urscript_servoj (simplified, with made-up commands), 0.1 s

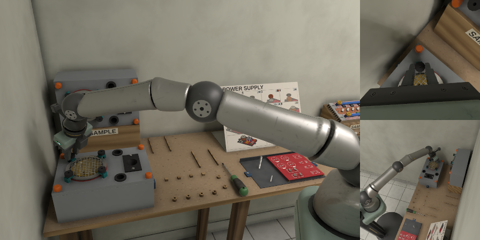R joints -2 71 3 35 -18 53 22, 851 -5 158, 38 -19 -91, -21 -97 11, 24. Torso joints 565. Base. Camera 295 597 670, 26 -85 -45, -95 -31 4
servoj([-0.0366, 1.2370, 0.0480, 0.6182, -0.3191, 0.9201, 0.3825])
rq_move(200)
set_torso([0.565])
set_base([0.000, 0.000, 0.0000])

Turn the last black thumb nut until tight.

servoj([-0.0549, 1.2350, -0.0196, 0.6233, -0.2373, 0.9098, 0.8181])
rq_move(206)
